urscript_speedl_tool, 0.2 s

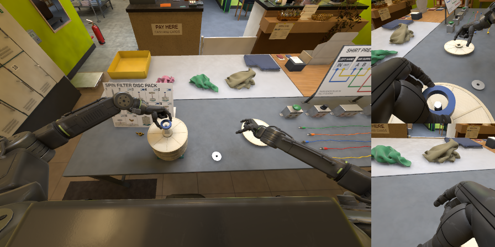R 306 589 374, -50 81 29, 51 1 86, 50, tips 13 -4 105, 12 82 105, 5 37 62, -8 34 56, -18 33 50. L -93 478 323, 41 82 -41, -71 0 -70, 30, tips 12 -10 104, 12 -67 105, 5 -38 52, -8 -36 47, -18 -35 43. Base. Head -1 56. Camera 742, 0 83 56, 100 0 0

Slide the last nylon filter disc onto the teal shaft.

speedl(in_tool([-0.165, 0.142, -0.057, -0.40, 0.00, 0.57]), a=5) # right
rq_move(97) # right
set_thumb([0.000, 0.000, 0.000]) # right
set_index([0.000, 0.000, 0.000]) # right
set_middle([0.000, 0.000, 0.000]) # right
set_ring([0.000, 0.000, 0.000]) # right
set_little([0.000, 0.000, 0.000]) # right
speedl(in_tool([0.000, 0.000, 0.000, 0.00, 0.00, 0.00]), a=5) # left
rq_move(210) # left
set_thumb([0.000, 0.000, 0.000]) # left
set_index([0.000, 0.000, 0.000]) # left
set_middle([0.000, 0.000, 0.000]) # left
set_ring([0.000, 0.000, 0.000]) # left
set_little([0.000, 0.000, 0.000]) # left
set_base([0.000, 0.000, 0.00])
set_head([0.00, 0.00])
